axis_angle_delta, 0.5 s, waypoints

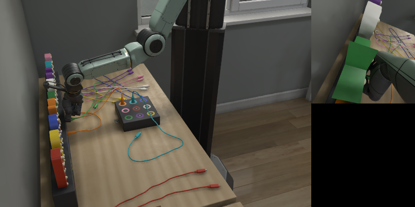R 413 -476 47, 38 -6 -92, -88 -33 -34, 0, tips 16 45 127, 24 69 131, 8 55 76, -13 52 67. Base. Camera 1377 190 840, -81 -22 -53, -26 97 -1

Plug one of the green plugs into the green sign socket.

position: 0.2 0.0 0.5; rotation: -0.67 -0.46 0.58 0.6; thumb: 0.0 -0.2 0.0; index: 0.0 0.1 0.0; middle: 0.0 0.0 0.0; ring: 0.0 -0.1 0.0
base: 0.0 0.0 0.0
